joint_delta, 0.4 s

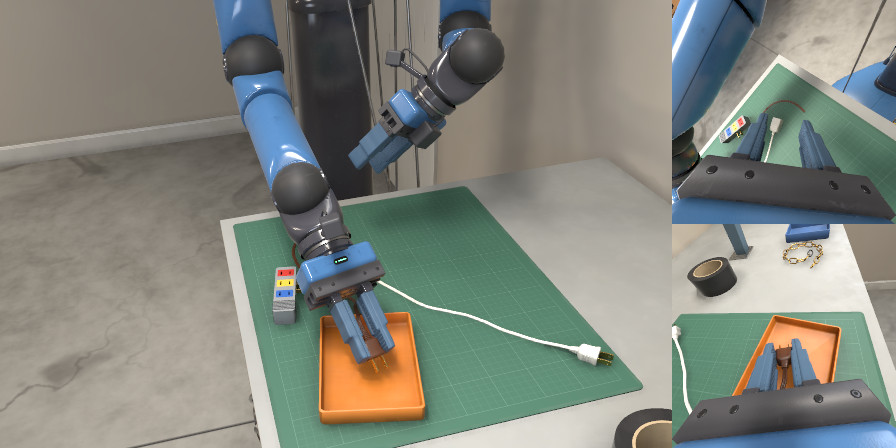R joints -1 16 68 19 -30 157, 702 -168 46, 80 18 -58, 21 -98 -1, 23. L joints -22 6 102 45 -101 59, 388 -73 134, -23 -66 -72, -49 71 -50, 45. Torso joints 728. Base. Camera 1282 -339 589, -83 19 -52, 26 97 -5

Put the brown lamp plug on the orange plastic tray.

R500510454523534473477 L550481508594490479500 B500500500
